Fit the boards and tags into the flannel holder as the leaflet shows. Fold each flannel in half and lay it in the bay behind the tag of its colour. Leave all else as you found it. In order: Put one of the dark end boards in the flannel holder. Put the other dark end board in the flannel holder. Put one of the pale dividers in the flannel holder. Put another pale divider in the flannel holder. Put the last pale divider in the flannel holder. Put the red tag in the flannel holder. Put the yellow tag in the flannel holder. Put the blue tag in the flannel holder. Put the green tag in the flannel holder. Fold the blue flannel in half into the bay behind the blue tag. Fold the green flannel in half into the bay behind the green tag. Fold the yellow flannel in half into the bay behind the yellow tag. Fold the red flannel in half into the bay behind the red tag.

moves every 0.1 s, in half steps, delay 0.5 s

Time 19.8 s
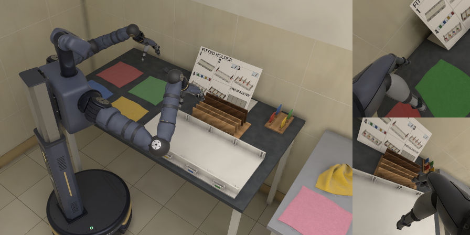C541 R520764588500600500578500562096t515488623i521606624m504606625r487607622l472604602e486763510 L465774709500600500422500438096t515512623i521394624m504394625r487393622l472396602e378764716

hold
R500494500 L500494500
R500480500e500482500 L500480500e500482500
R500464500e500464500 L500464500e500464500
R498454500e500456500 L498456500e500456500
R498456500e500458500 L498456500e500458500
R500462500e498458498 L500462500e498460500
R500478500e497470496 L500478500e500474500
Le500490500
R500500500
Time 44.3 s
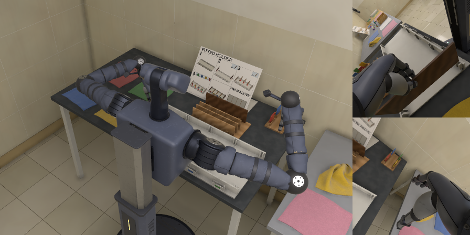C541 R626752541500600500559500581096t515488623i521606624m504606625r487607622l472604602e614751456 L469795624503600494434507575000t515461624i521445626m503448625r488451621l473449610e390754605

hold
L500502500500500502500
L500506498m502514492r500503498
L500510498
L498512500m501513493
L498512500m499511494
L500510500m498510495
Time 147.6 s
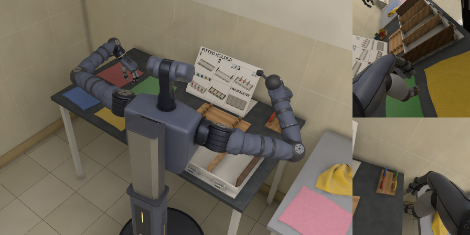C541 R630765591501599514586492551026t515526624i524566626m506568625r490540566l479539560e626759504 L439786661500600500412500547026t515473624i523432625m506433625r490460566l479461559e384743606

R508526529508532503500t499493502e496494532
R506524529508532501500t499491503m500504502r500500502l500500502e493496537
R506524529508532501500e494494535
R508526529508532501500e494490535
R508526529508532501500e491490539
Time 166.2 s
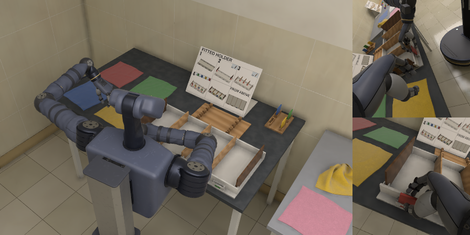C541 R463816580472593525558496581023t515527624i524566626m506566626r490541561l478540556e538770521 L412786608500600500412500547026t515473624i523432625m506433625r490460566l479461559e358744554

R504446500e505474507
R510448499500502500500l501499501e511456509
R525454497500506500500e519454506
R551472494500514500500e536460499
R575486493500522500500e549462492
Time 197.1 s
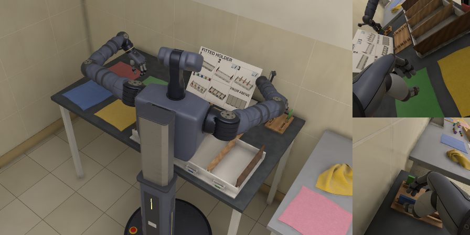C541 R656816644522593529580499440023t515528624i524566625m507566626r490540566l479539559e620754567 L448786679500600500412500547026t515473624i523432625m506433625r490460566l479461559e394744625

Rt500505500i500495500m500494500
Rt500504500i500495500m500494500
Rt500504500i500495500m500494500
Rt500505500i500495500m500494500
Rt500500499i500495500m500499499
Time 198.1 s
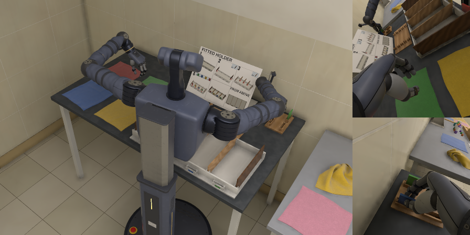C541 R656816644523593529580499440004t515535625i524554626m507554626r490540566l479539559e620754567 L448786679500600500412500547026t515473624i523432625m506433625r490460566l479461559e394744625

Rr500500497l501500498
Ri497491497r500500497l500500498
Rr500500497l500500498
hold
Rr500501497l500501498
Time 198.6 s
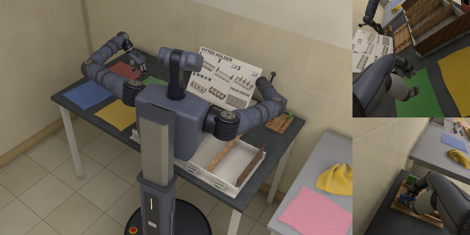C541 R656816644523593529580499440001t515538624i524554625m506553625r490540563l479539557e620754567 L448786679500600500412500547026t515473624i523432625m506433625r490460566l479461559e394744625

hold
R500498500
R500490500r499501499l500501499
R500482500
R500480500
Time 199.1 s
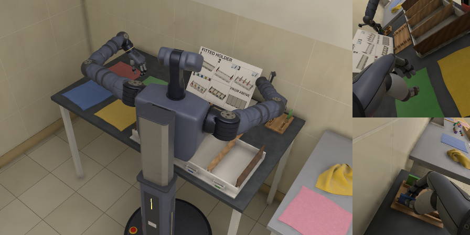C541 R656816644523593529580499440001t515538624i523554625m506553625r490540558l479540553e620754567 L448786679500600500412500547026t515473624i523432625m506433625r490460566l479461559e394744625

R500480500r500502499l500501499
R500478500
R498476500
R499468496
R497458494
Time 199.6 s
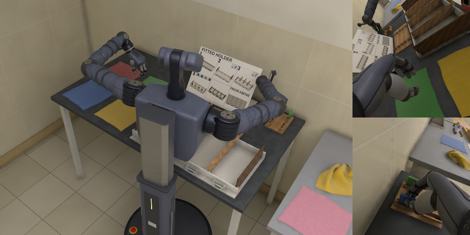C541 R656813644523593529580499440001t515538624i523554625m506553625r490542557l478541552e620752567 L448786679500600500412500547026t515473624i523432625m506433625r490460566l479461559e394744625

R495448491
R495446493
R497456496
R497472496
R498486498
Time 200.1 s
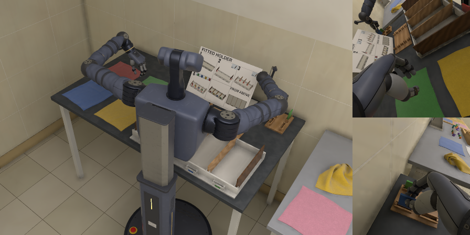C541 R655805644523593530580499440001t515538624i523554625m506553625r490543556l478542551e622748565 L448786679500600500412500547026t515473624i523432625m506433625r490460566l479461559e394744625

hold
hold
R500500500
B495500500
B486500500
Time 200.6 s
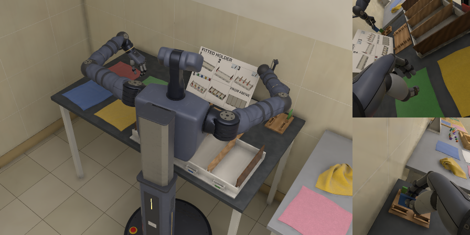C541 R654795642523593530580499440001t515538624i523554625m506553625r490543556l478542551e624743563 L448786679500600500412500547026t515473624i523432625m506433625r490460566l479461559e394744625

B475500500
B466500500
B458500500
B450500500
B444500500
B439500500
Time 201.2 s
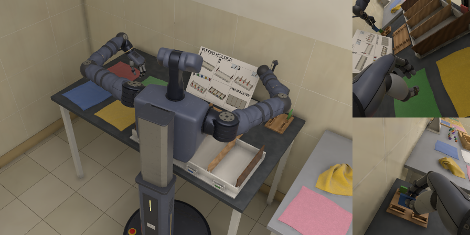C541 R653795639522593529580499440001t515538624i523554625m506553625r490543556l478542551e623743561 L447786676500600500412500547026t515473624i523432625m506433625r490460566l479461559e393744622

B435500499
B434500499
B434500500
B435500500
B438500500
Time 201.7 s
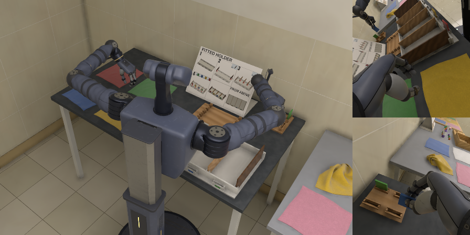C541 R640795615522593529580499440001t515538624i523554625m506553625r490543556l478542551e611743539 L434786652500600500412500547026t515473624i523432625m506433625r490460566l479461559e381744600

B442500500
B448500500
B456500500
B464500500
B473500499
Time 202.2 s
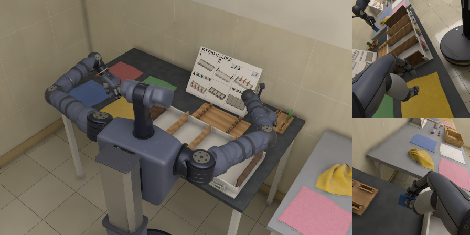C541 R624795582523593529580499440001t515538624i523554625m506553625r490543556l478542551e595743506 L418786619500600500412500547026t515473624i523432625m506433625r490460566l479461559e365744568

B483500499
B493500500
hold
Rt501520493i498490496m499489495
hold
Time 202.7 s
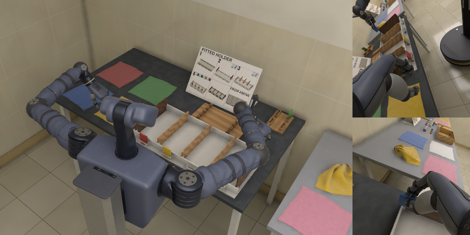C541 R612794559523593530580499440001t515538624i523554625m506553625r490543556l478542551e582743482 L406785597501600500412500547026t515473624i523432625m506433625r490460566l479461559e352744544

hold
hold
hold
hold
R494498497500496500500
